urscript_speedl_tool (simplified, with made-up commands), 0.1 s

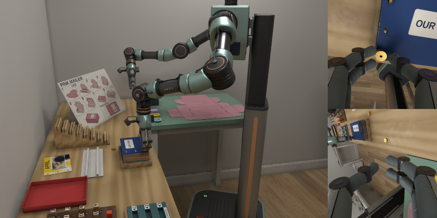R -181 452 1706, 12 63 -77, -9 78 62, 10, tips 0 -14 146, 12 13 146, -12 13 146. L -85 575 1179, 0 100 0, -31 0 95, 20, tips 0 19 146, 12 -18 147, -12 -17 146. Base. Camera 668, 0 33 94, 100 1 0

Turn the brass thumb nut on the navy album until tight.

right: speedl(in_tool([0.000, 0.000, 0.000, 0.00, 0.00, 0.00]), a=5)
right: rq_move(235)
right: set_thumb([0.000, 0.000, 0.000])
right: set_index([0.000, 0.000, 0.000])
right: set_middle([0.000, 0.000, 0.000])
left: speedl(in_tool([-0.002, -0.008, 0.030, -0.03, -0.04, -2.17]), a=5)
left: rq_move(215)
left: set_thumb([0.000, 0.000, 0.000])
left: set_index([0.000, 0.000, 0.000])
left: set_middle([0.000, 0.000, 0.000])
set_base([0.000, 0.000, 0.00])
